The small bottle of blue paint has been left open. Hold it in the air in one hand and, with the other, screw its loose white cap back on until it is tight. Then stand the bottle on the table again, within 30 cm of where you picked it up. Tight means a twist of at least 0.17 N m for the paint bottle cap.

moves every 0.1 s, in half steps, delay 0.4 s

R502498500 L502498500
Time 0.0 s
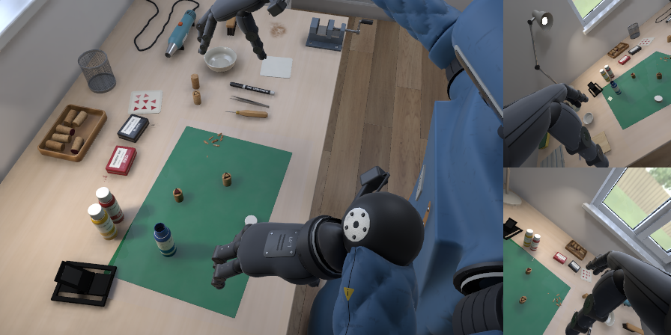C554 R489629419500600500403500524096t517487622i529606624m506607625r482607621e559613467 L505631305500600500597500476096t517513622i529394623m506393625r482393621e525615228

hold
Lr501511501
Lr504542495
Lr505563468
Lr504552450
Lr501525456
Lr500505478
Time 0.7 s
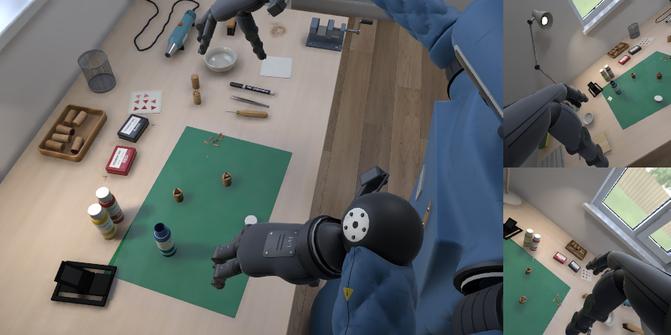C554 R489629419500600500403500524096t517487622i529606624m506607625r482607621e559613467 L505631305500600500597500476096t517513622i529394623m506393625r483400622e525615228

Lr500501493
Lr500500495
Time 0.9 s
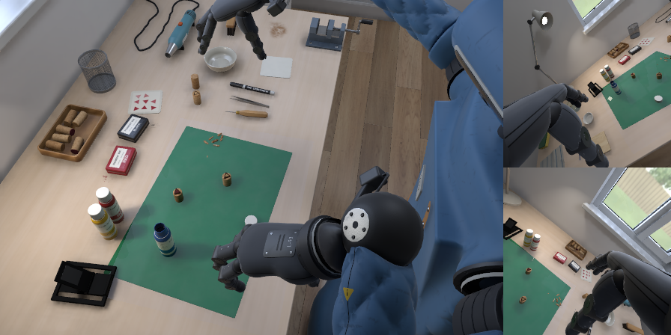C554 R489629419500600500403500524096t517487622i529606624m506607625r482607621e559613467 L505631305500600500597500476096t517513622i529394623m506393625r487448604e525615228

Lr500499496
Rr501490501
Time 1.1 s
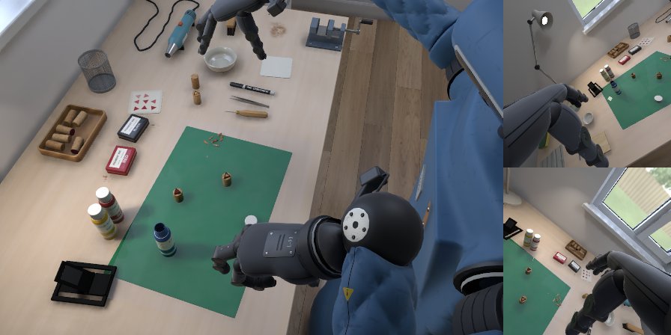C554 R489629419500600500403500524096t517487622i529606624m506607625r482607621e559613467 L505631305500600500597500476096t517513622i529394623m506393625r487460573e525615228

Rr504458495
Rr505437468
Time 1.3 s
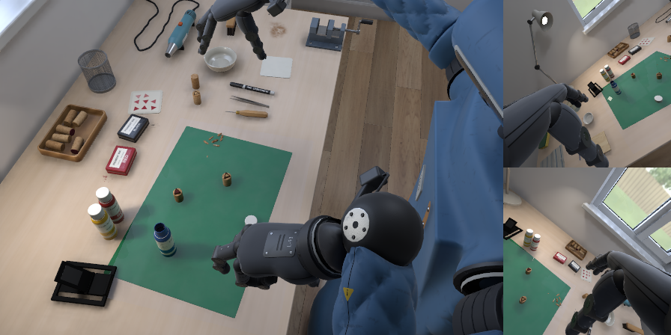C554 R489629419500600500403500524096t517487622i529606624m506607625r482607621e559613467 L505631305500600500597500476096t517513622i529394623m506393625r487461570e525615228

Rr504448448
Rr501475453
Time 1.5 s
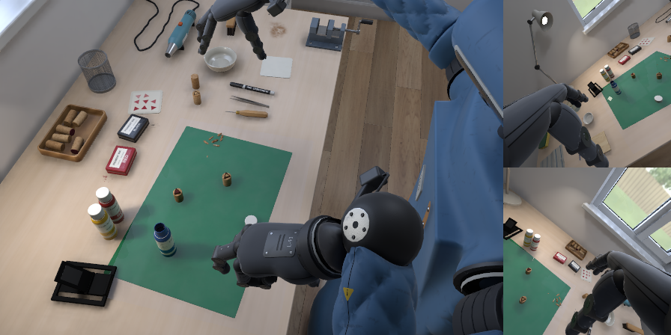C554 R489629419500600500403500524096t517487622i529606624m506607625r482607621e559613467 L505631305500600500597500476096t517513622i529394623m506393625r487460567e525615228

hold
Rr500500492
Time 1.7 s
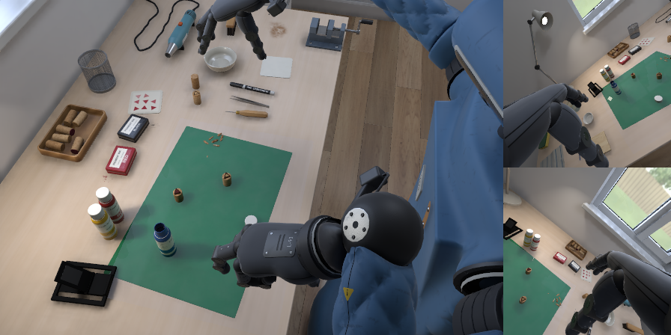C554 R489629419500600500403500524096t517487622i529606624m506607625r485579621e559613467 L505631305500600500597500476096t517513622i529394623m506393625r487460567e525615228

Lm500501500
R505502495500498500500t500506502i499494501m500494500 L498500502504498501500t500494502i499506501m500506500
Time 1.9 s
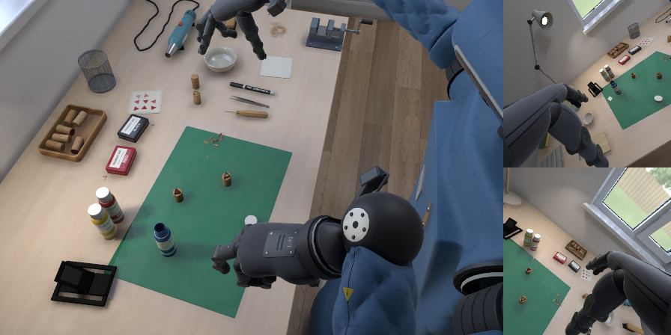C554 R489629419500600500403500524096t517487622i529606624m506607625r487541582e559613467 L505631305500600500597500476096t517513622i529394623m506393625r487460567e525615228

R506508489500496500500t500511502i499489501m500488500 L491506505508498501500t500489502i499511501m500512500
R505518477500494500500t500512502i499489501m500488500 L480518509516496500500t500488502i499511501m500512500
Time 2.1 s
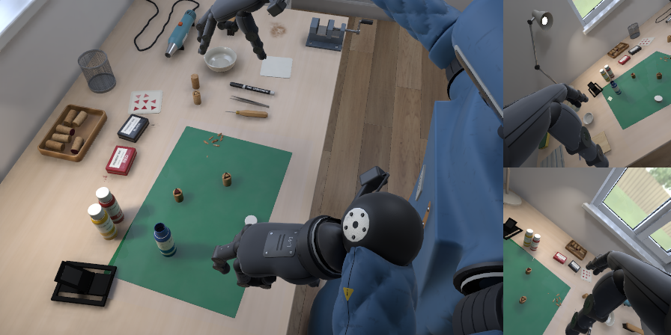C554 R489629419500600500403500524096t517487622i529606624m506607625r487540568e559613467 L505631305500600500597500476096t517513622i529394623m506393625r487460567e525615228

R507530463500490500500t500512500i499488500m500488500 L468528512524492499500t500488500i499512500m500512500
R509542451500486500500t500510500i499488500m500488500 L460536514528488500500t500490499i499511500m500511500
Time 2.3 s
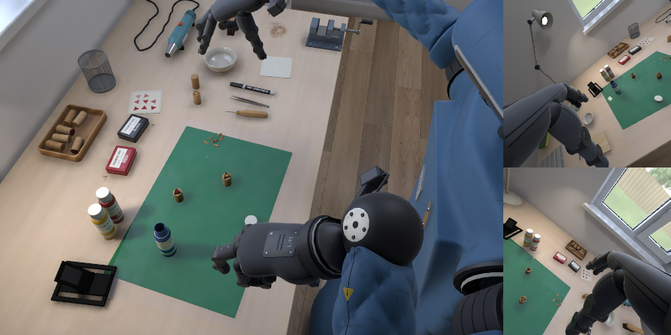C554 R489629418500600500403500524096t517487622i529606624m506607625r487540567e559613467 L505631305500600500597500476096t517513622i529394624m506394625r487460567e525616227

R512548445500484500500t500509500i499489500m500488500 L455540518532488501500t500492499i500504500m500505500
R512552443500482500500t500505500i500496500m500495500 L455540520534488501500i500504500m500505500
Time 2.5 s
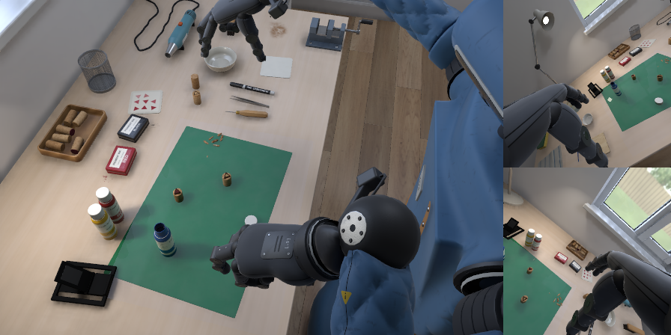C554 R489631417500600500403500522086t517495624i528597625m506599625r487540567e559614467 L503632306500600504597501477087t517505624i528403625m506402625r487460567e526618226

R513552441500482502500t500503500i500496500m500495500 L453540519534488503500t500496500m500502500
R513552439498482500500t500502500 L453542519534488503500t500492501i500505500m500504500r500500498
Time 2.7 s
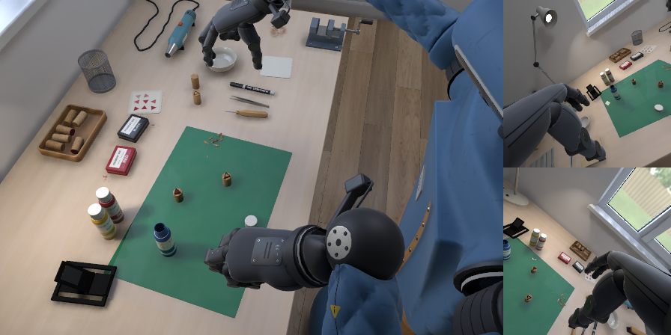C554 R490635412500600500402500518073t517502624i528590625m506592625r487540567e557616466 L499636308500599514598503481073t517498624i528409625m506408625r487460567e528622223

R513552439498482500500t500503500 L455542520534488501500t500498500i500501500m500501500r500500499
R513554439500482500500e479524481 L455542520534488501500t500501500r500501500
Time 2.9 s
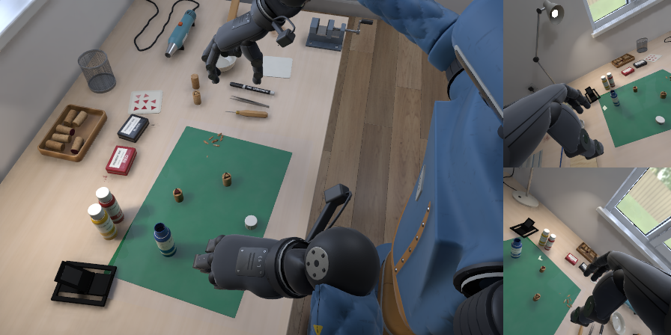C554 R491641406500600501401500512060t517507624i527584625m506584625r487540567e555619465 L493641311499596526599505486064t517493623i527413625m506413625r487460567e531626221

R513554441500484500500t500503500e479522479 L453542519534488501500r500500501
R513552441500484500500t500501500i500498500m500498500 L453542519534488501500i500499500
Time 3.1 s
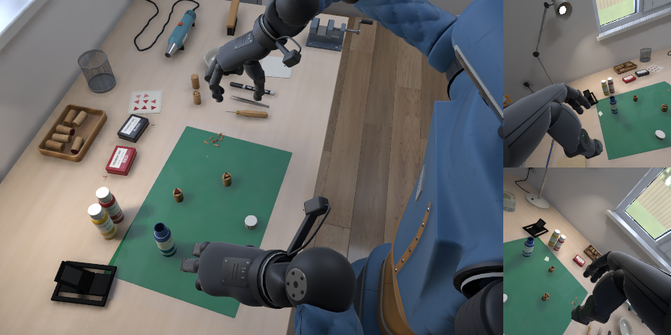C554 R492648398500600500400500503056t517509624i527582625m506582625r487540567e553622463 L487647314497591541599507492058t517490623i527416625m506415625r487460567e533629219

R513552441500482500500t500506499i500495499m500496499r500500498 L452542521534488503500
R510554443498482502500t500500499i500499500m500499500r500500499 L454544522534486503500t500501500
